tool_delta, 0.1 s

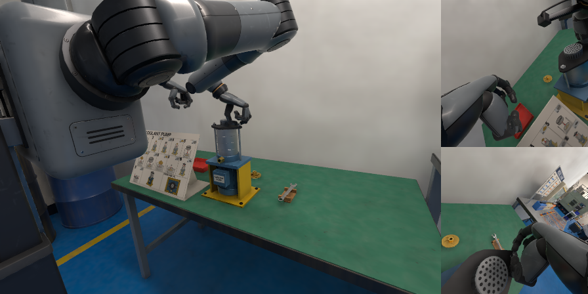R 62 144 804, 1 100 0, 99 -1 -11, 0, tips 17 34 107, 25 57 109, 6 44 70, -13 41 62. L -188 75 976, 0 100 1, -80 0 -60, 6, tips 17 -30 108, 25 -62 109, 6 -44 75, -13 -40 67. Base. Camera 456, -2 27 96, 100 8 0

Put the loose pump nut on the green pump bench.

R501502500501500448501t502508497i499492496m500500497r500500497 L501500500500500500499t500500500i500499500m500501500 B500500500
